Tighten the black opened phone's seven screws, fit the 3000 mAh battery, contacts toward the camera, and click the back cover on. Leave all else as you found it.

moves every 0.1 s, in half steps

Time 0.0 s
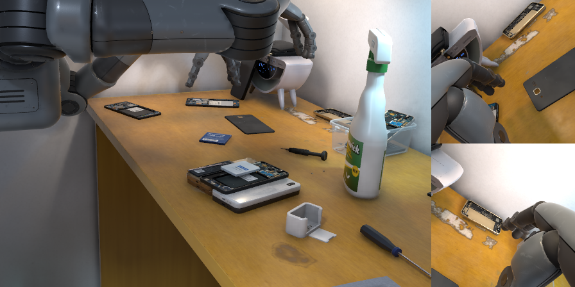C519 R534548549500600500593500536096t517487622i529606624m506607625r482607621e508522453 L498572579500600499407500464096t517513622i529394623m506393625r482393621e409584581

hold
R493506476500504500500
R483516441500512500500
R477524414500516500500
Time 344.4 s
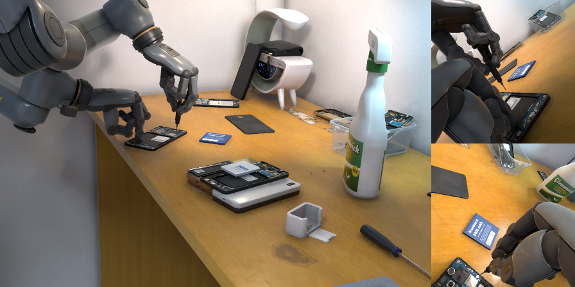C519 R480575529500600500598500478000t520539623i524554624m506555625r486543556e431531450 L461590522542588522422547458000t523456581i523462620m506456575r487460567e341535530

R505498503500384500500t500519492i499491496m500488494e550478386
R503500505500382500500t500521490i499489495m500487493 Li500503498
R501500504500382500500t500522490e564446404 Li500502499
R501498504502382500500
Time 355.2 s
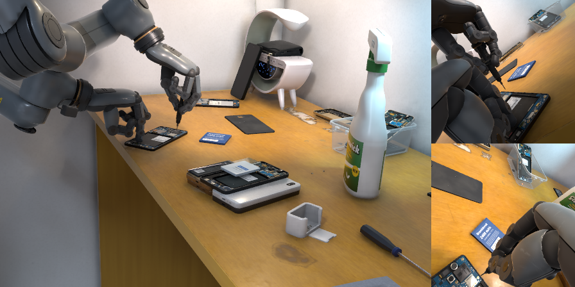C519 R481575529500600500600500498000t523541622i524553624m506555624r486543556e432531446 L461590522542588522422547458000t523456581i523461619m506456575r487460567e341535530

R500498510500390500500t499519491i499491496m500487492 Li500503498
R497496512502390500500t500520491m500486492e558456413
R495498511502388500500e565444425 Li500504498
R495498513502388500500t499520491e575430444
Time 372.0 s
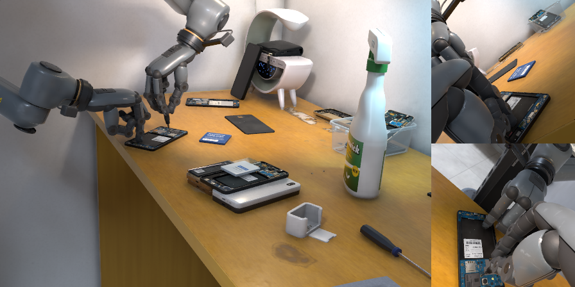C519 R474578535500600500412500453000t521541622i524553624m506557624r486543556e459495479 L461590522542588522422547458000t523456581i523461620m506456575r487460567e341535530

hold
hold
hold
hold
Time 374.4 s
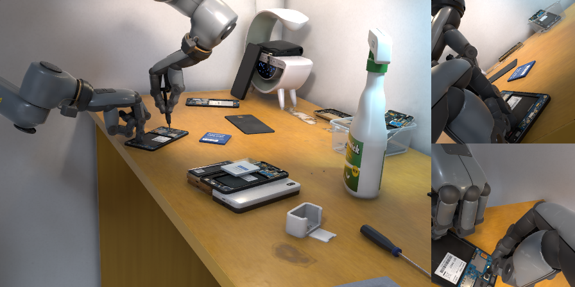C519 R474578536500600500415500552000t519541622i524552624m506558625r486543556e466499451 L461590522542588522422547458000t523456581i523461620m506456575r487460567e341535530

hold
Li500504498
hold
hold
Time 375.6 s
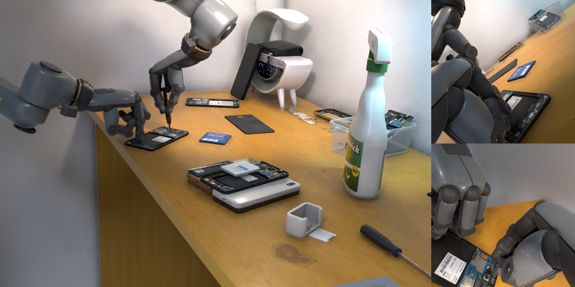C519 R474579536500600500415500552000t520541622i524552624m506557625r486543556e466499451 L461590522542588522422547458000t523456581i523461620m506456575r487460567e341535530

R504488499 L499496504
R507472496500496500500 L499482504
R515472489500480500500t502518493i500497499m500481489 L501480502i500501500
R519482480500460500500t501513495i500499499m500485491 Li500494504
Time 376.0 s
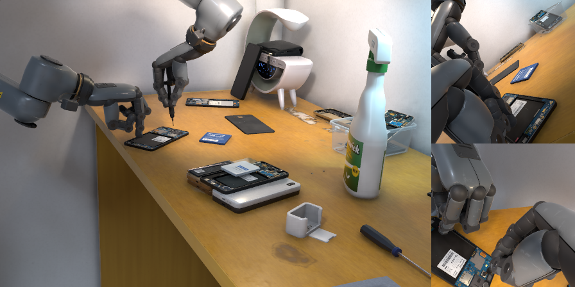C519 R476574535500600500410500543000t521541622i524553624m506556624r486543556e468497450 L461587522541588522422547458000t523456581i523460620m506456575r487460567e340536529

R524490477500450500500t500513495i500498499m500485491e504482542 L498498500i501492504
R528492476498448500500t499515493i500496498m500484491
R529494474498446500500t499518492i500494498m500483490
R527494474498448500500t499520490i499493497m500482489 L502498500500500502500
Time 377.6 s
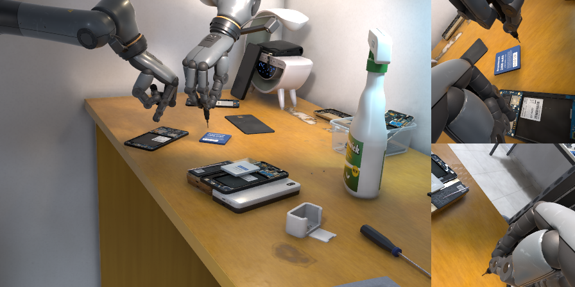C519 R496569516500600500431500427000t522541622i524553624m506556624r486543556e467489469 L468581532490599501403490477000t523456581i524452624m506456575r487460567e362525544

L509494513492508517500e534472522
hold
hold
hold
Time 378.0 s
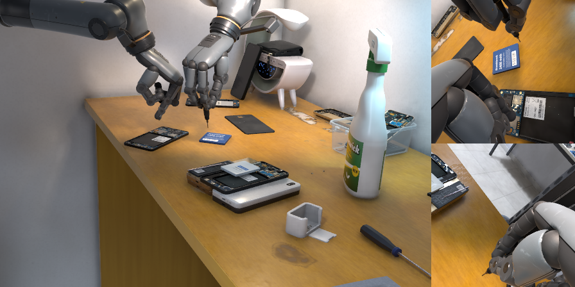C519 R496569517500600500431500428000t522541622i524553624m506556624r486543556e467489469 L469580533482598498403482481000t523456581i524452624m506456575r487460567e366521547

hold
hold
R498500500
R499500498
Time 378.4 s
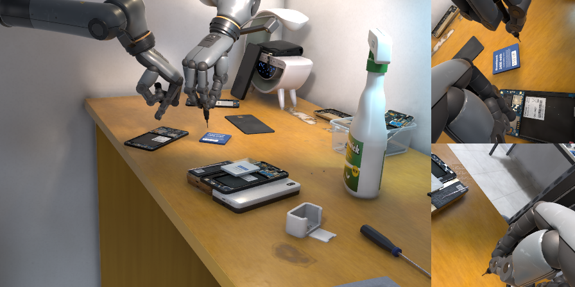C519 R496569517500600499431500428000t522541622i524553624m506556624r486543556e467489469 L469581533482598498403482481000t523456581i524452624m506456575r487460567e366522547

hold
hold
Rt496513495
hold
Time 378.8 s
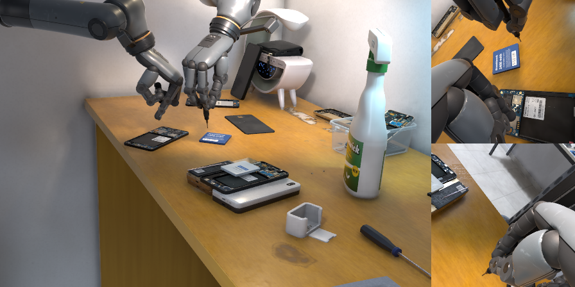C519 R496570516500600500431500428000t521541622i524553624m506556624r486543556e467490469 L469581533482598498403482481000t523456581i524452624m506456575r487460567e366522547

B499500495
B495500481
L500498498 B490500462
R499498494 L499498494 B486501449
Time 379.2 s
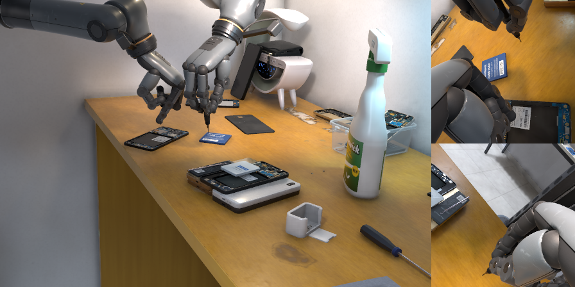C519 R496570505500600499426499432000t521540622i524553624m506556624r486543556e465490462 L471581524482598498402482488000t523456581i524452624m506456575r487460567e368522544

L500496492500500500500 B487501448
L499498496 B490500461
B495500482
R500502510500500500500 L500504510
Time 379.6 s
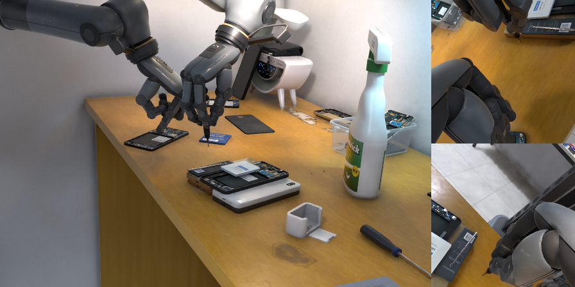C519 R496569487500600500420500440000t521540622i524553624m506556624r486543556e460490445 L473580508482598501402482497000t523456581i524452624m506456575r487460567e374521539

hold
hold
hold
hold
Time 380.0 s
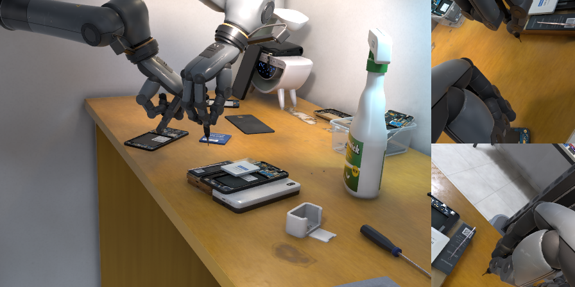C519 R496570489500600500420500440000t521540622i524553624m506556624r486543556e461490446 L473581510482598500402482497000t523456581i524452624m506456575r487460567e373522539

hold
hold
R489500510500492500500 L499502512495518497500
R478502515500482500500 L500502518489534493500
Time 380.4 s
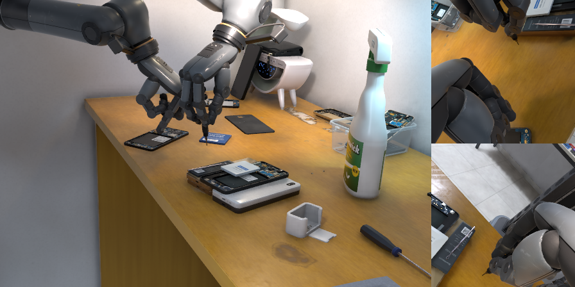C519 R495570490500600500423500437000t521540622i524553624m506556624r486543556e461490446 L473581511484599499401484505000t523456581i524452624m506456575r487460567e372522541

R471502518500478500500 L498502524488540491500
R473502520500478500500t495514494i500498499 L500500527488542489500
R475500521500480500500 L500504527490542489500
R475502521500480500500 L500504525490542489500
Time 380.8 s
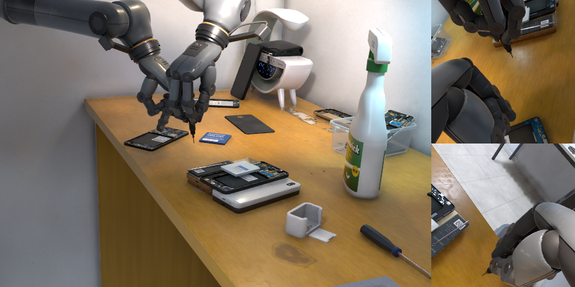C519 R489570494500600500434500425000t521540622i524553624m506556624r486543556e460490446 L473582516491599495407493536000t523456581i524452624m506456575r487460567e370520549

R475502521500478500500e502492511 L498502524490542489500
R473502518500478500500e504484509 L498502524492542490500
R473500518500480500500e504488511 L498504524492542490500
R473502518500480500500 L500502525493542488500
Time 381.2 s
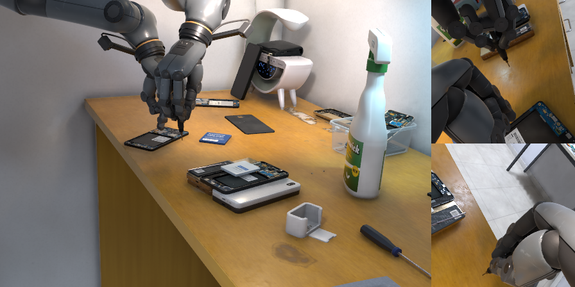C519 R483570498500600500447500416000t521541622i524553624m506556624r486543556e461488448 L473582521497600491422503563000t523456581i524452624m506456575r487460567e372516555

R473502518500478500500 L500502525493542488500
R475502519500478500500 L499504522495542488500
R475502521500480500500e500492518 L497502520495542486500
R473502520500480500500e502482519 L495504521495540485500
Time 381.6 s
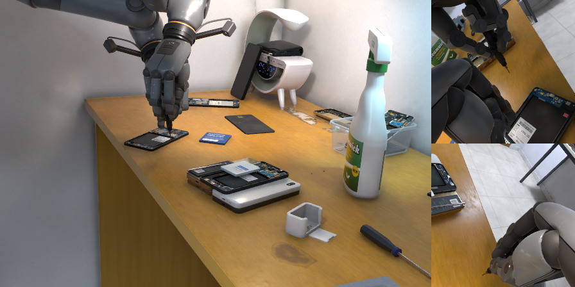C519 R478571502500600500461500408000t521541622i524553624m506556624r486543556e460488450 L473583526504599487446513583000t523456581i524452624m506456575r487460567e376512556

R473500518500478500500e501486515 L491506522490526483500
R473500518500478500500 L485508521482512481500
R473502518500480500500 L476512521474498481500
R475504519500480500500 L471516520469488482500
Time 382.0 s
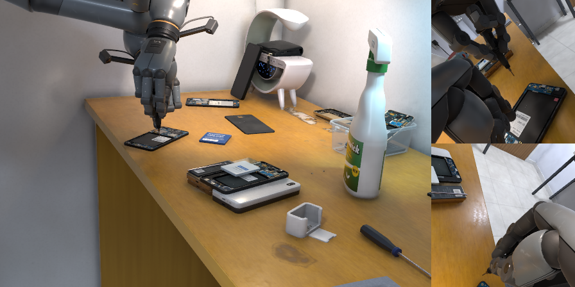C519 R472572506500600500475500403000t521541622i524553624m506556624r486543556e460486454 L470585530516595473453532583000t523456581i524452624m506456575r487460567e374513556

R482514514500486500500 L471524518471486485500
R490524508500492500500 L476530513477488486500
R498520501 L488522505485492492500
L496510499
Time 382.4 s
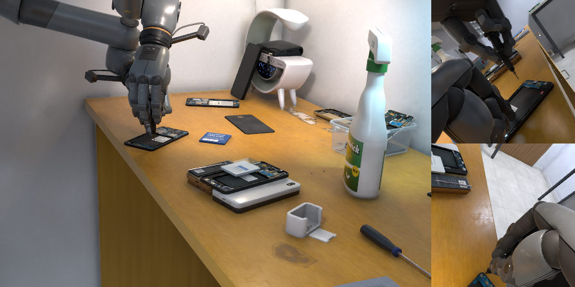C519 R470575508500600500481500402000t521541622i524553624m506556624r486543556e458488456 L466589532526588461450547573000t523456581i524452624m506456575r487460567e367519555

hold
R498498500
hold
hold
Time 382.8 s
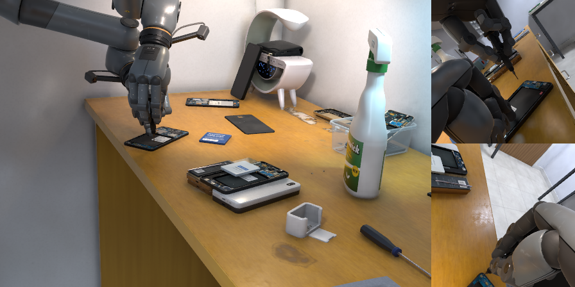C519 R470575508500600500481500402000t521541622i524553624m506556624r486543556e458488456 L466589531526588461450547573000t523456581i524452624m506456575r487460567e368519555

L501498502
R500498500
L500500502
hold
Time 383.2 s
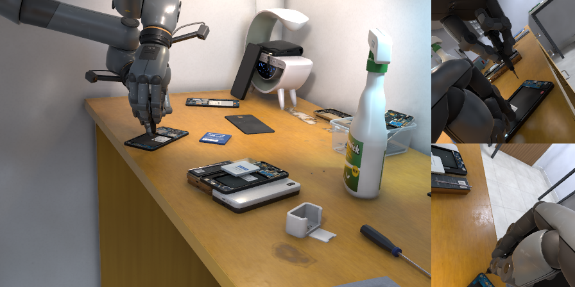C519 R470575508500600500481500402000t521541622i524553624m506556624r486543556e458488456 L466589532526588461451547573000t523456581i524452624m506456575r487460567e368518555

hold
hold
hold
L500502500
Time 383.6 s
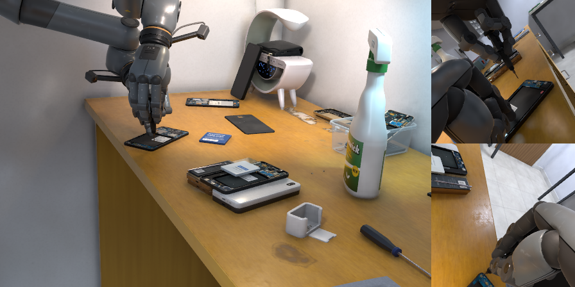C519 R470575508500600500481500402000t521541622i524553624m506556624r486543556e458488456 L466589532526588461450547573000t523456581i524452624m506456575r487460567e368518555

L500504500
L500504500
L500504500
L500506500
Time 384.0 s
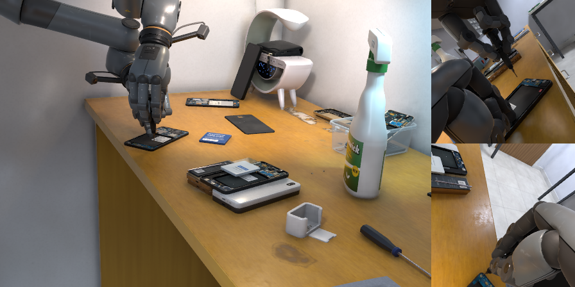C519 R470575508500600500481500402000t521541622i524553624m506556624r486543556e458488456 L466590532526588461451547573000t523456581i524452624m506456575r487460567e368518555

L500500500
hold
hold
hold
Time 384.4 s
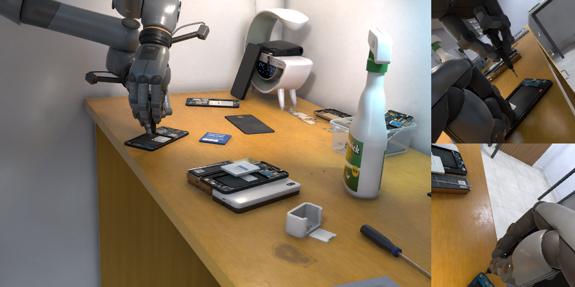C519 R470575508500600500481500402000t521541622i524553624m506556624r486543556e458488456 L466590532526588461450547573000t523456581i524452624m506456575r487460567e368518555

hold
Li500502499
hold
hold
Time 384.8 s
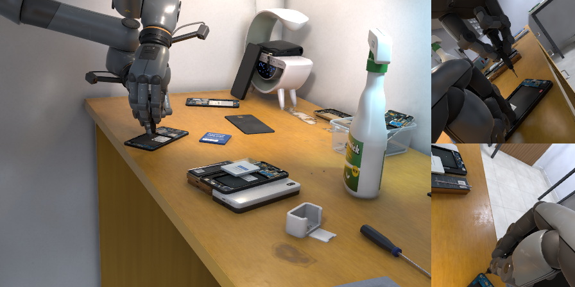C519 R470575508500600500481500402000t521541622i524553624m506556624r486543556e458488456 L466590532526588461451547573000t524456581i523453624m506456575r487460567e368518555

Li500501500
Li500499500
Li500501500
Li500503499
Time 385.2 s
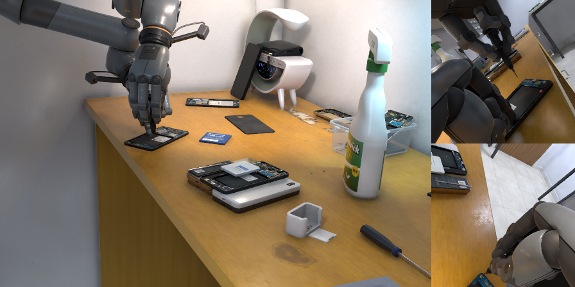C519 R470575508500600500481500402000t521541622i524553624m506556624r486543556e458488456 L466590532526588461450547573000t524456581i524453624m506456575r487460567e368518555

L500504500i500503499
L500508500i500502499
L500510500
Li500501500
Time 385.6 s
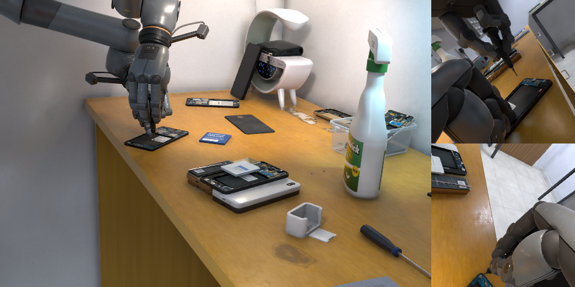C519 R470575508500600500481500402000t521541622i524553624m506556624r486543556e458488456 L466590532526588461451547573000t523457581i523453624m506456575r487460567e369518554

L498510500i500502499
Li500501500
L498512500
hold
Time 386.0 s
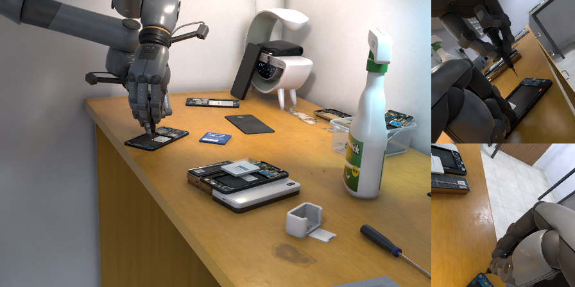C519 R470575508500600500481500402000t521541622i524553624m506556624r486543556e458488456 L466590532526588461451547573000t523456581i524452624m506456575r487460567e369518554

Li500502499
Li500503499
hold
Li500502499
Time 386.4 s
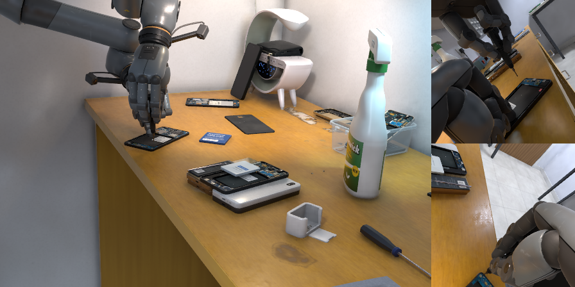C519 R470575508500600500481500402000t521541622i524553624m506556624r486543556e458488456 L466590532526588460451548573000t523456581i524452624m506456575r487460567e369518554

Li500503499
hold
hold
Li500504498
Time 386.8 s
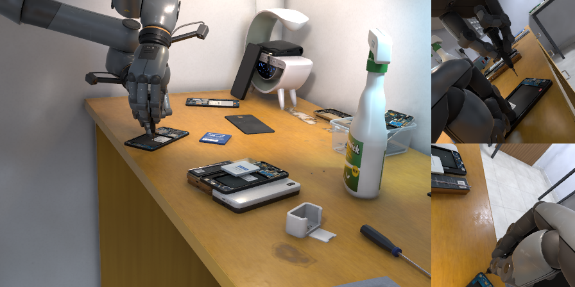C519 R470575508500600500481500402000t521541622i524553624m506556624r486543556e458488456 L466590532526588460451548573000t523456581i524451624m506456575r487460567e369518554

hold
Li500505498
hold
Li499506498
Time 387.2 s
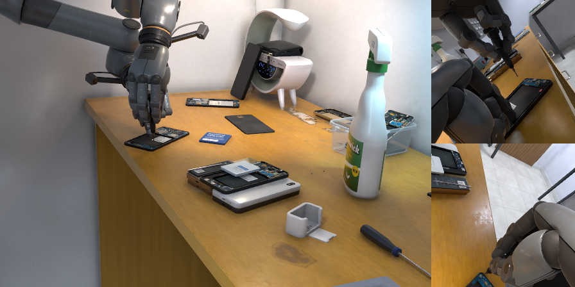C519 R470575508500600500481500402000t521541622i524553624m506556624r486543556e458488456 L466590532526588460451548573000t524456581i524451624m506456575r487460567e369518554

Li500504499
Li499506498
hold
Li499507497
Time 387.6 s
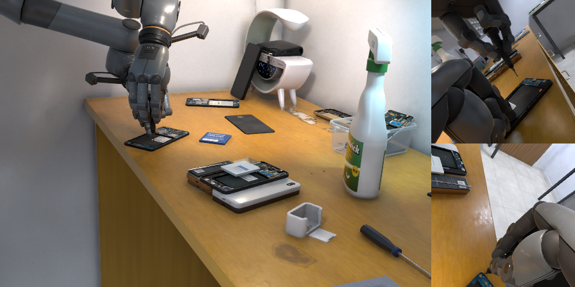C519 R470575508500600500481500402000t521541622i524553624m506556624r486543556e458488456 L466590532526588460451548573000t523456581i524452624m506456575r487460567e369518554

hold
hold
Li499507497
Li499508497
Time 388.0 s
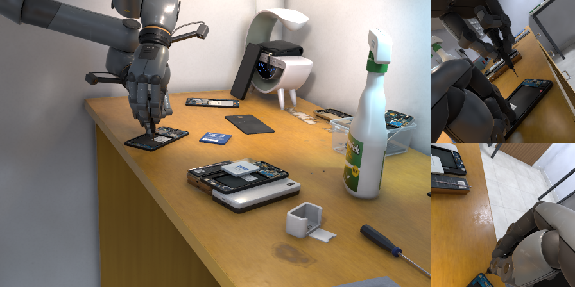C519 R470575508500600500481500402000t521541622i524553624m506556624r486543556e458488456 L466590532526588460451548573000t524456581i524453624m506456575r487460567e369518554

hold
Li499507497
hold
hold
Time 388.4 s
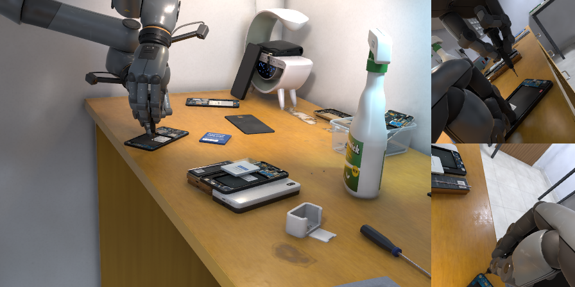C519 R470575508500600500481500402000t521541622i524553624m506556624r486543556e458488456 L466590532526588460451548573000t523456581i523453624m506456575r487460567e369518554

hold
Rt496515494m500486493
hold
hold
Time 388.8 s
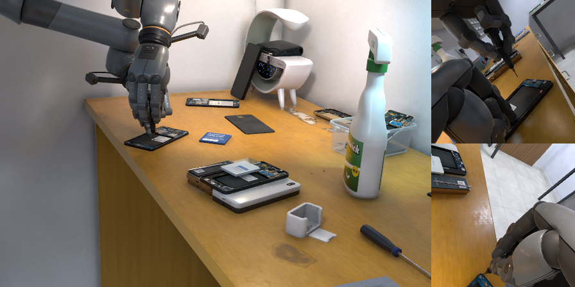C519 R470575508500600500481500402000t520541622i524554624m506557625r486543556e458488456 L466590532526588460451548573000t523456581i523454624m506456575r487460567e369518554

Li500506498
hold
hold
Li500505498
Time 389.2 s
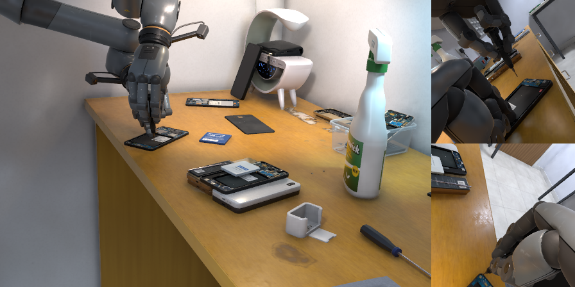C519 R470575508500600500481500402000t520541622i524554624m506557625r486543556e458488456 L466590532526588460451548573000t523457581i523453624m506456575r487460567e369518554

hold
Li500504498
hold
hold
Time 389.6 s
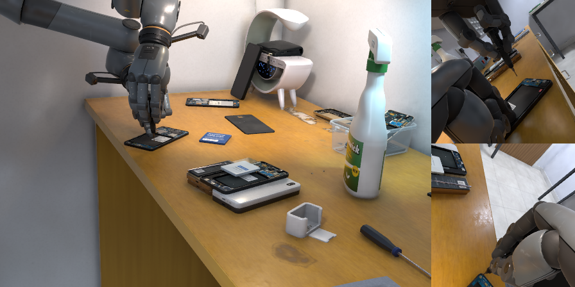C519 R470575508500600500481500402000t520541622i524554624m506557625r486543556e458488456 L466590532526588460451547573000t523457581i523453623m506456575r487460567e369518554

Li500505498
hold
Li500504498
hold
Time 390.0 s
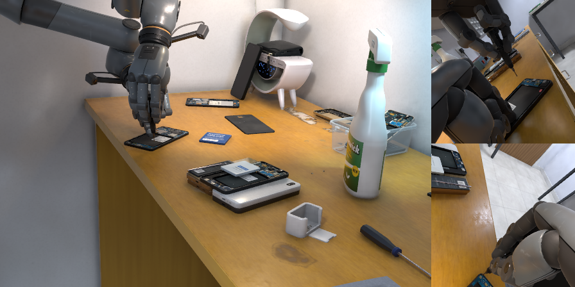C519 R470575508500600500481500402000t520541622i524554624m506557625r486543556e458488456 L466590532526588461451547573000t523457581i523454623m506456575r487460567e369518554

hold
hold
hold
hold
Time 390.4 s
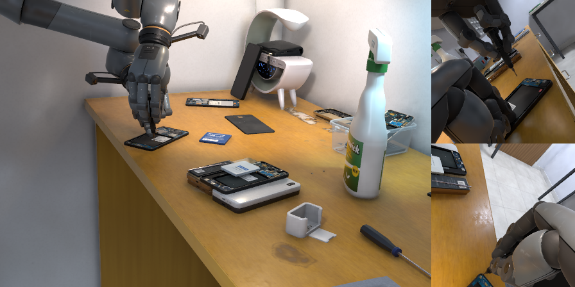C519 R470575508500600500481500402000t520541622i524554624m506557625r486543556e458488456 L466590532526588461451547573000t523457581i523454623m506456575r487460567e369518554

hold
Li500503499
hold
hold
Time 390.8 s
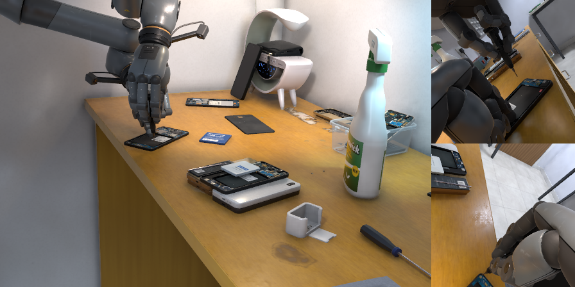C519 R470575508500600500481500402000t520541622i524554624m506557625r486543556e458488456 L466590532526588460451548573000t523457581i523453624m506456575r487460567e369518554

Li500503499
hold
hold
hold
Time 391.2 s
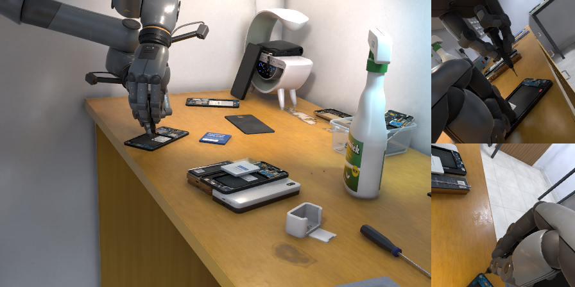C519 R470575508500600500481500402000t520541622i524554624m506557625r486543556e458488456 L466590532526588460451548573000t523456581i524452624m506456575r487460567e369518554

hold
hold
Li500504498
hold
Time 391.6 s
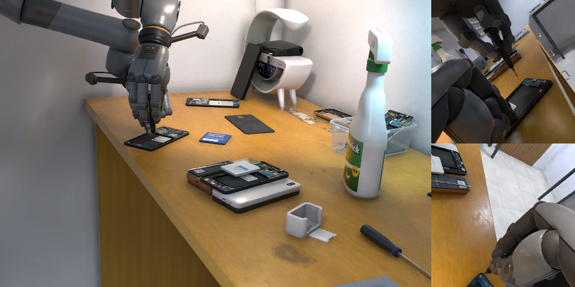C519 R470575508500600500481500402000t520541622i524554624m506557625r486543556e458488456 L466590532526588460451548573000t523456581i524452624m506456575r487460567e369518554

Li500505498
Li500503499
hold
Li500505498
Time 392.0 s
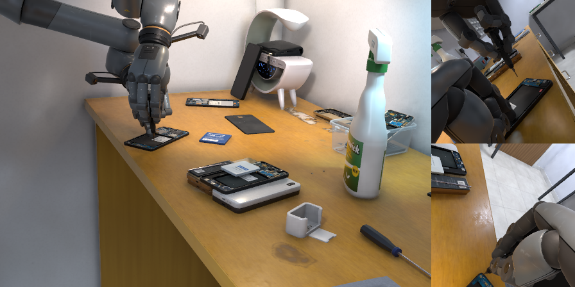C519 R470575508500600500481500402000t520541622i524554624m506557625r486543556e458488456 L466590532526588460451548573000t524456581i524452624m506456575r487460567e369518554

Li499506497
hold
Li500505498
Li500503499
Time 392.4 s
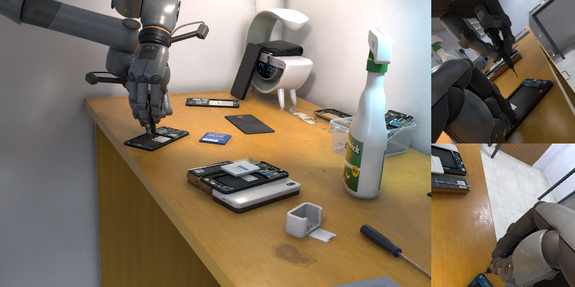C519 R470575508500600500481500402000t520541622i524554624m506557625r486543556e458488456 L466590532526588460451548573000t524456581i524452624m506456575r487460567e369518554

hold
Li500505498
Rt497515493m500485491
hold
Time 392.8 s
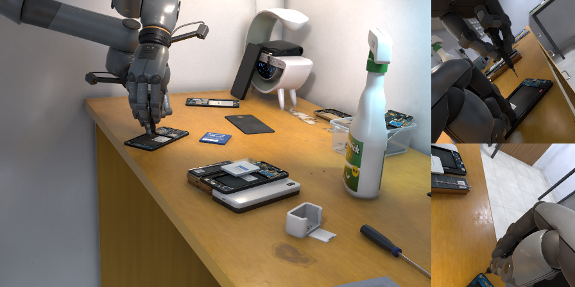C519 R470575508500600500481500402000t520541622i524554624m506557625r486543556e458488456 L466590532526588460451548573000t524456581i524452624m506456575r487460567e369518554

hold
hold
hold
hold
